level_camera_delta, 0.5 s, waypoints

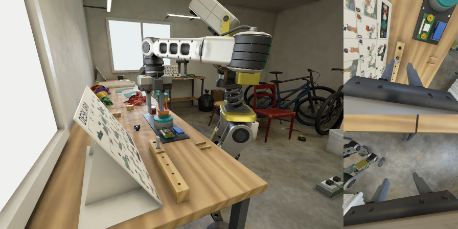R 85 85 1338, 0 100 0, -59 0 81, 64. L -60 166 556, 0 100 0, 93 0 37, 34. Base. Camera 352, 0 32 95, 100 1 0

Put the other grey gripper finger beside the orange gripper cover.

R500500500500500500500 L508564465500500500500
